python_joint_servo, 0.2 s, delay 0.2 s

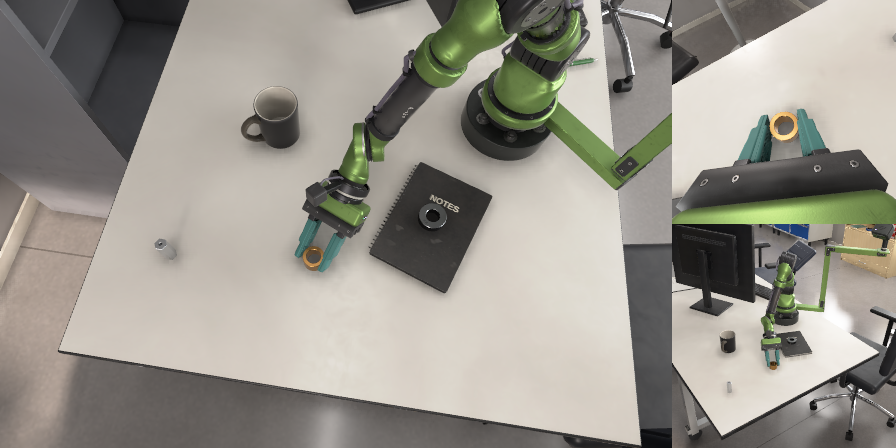R joints -10 37 -21 127 122 49 16, 471 10 25, 71 26 -66, 35 -94 0, 37. Camera 590 237 777, -23 -31 -92, -81 59 0
arm.servo_j([-0.177, 0.643, -0.361, 2.222, 2.123, 0.848, 0.279])
arm.gripper.move(0.037)

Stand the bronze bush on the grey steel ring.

arm.servo_j([-0.105, 0.485, -0.343, 2.303, 1.819, 0.864, 0.330])
arm.gripper.move(0.026)
